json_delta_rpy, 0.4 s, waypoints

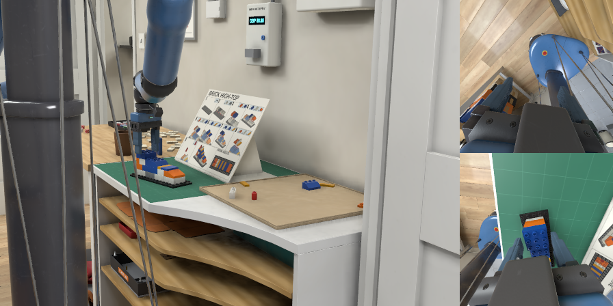R 548 120 94, 0 0 -100, 92 -40 0, 58. L 135 225 100, -9 -1 -100, 0 -100 1, 94. Base. Camera -1097 -796 451, 92 35 -19, 36 -93 1

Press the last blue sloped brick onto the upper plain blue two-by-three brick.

{"right": {"position": {"x": -7.0, "y": -57.4, "z": 19.7}, "rotation": {"roll": 0.1, "pitch": -0.1, "yaw": -0.7}}, "left": {"position": {"x": -0.4, "y": -0.2, "z": -0.1}}, "base": {"forward": -0.1, "left": 0.0, "turn_left": 0.0}}
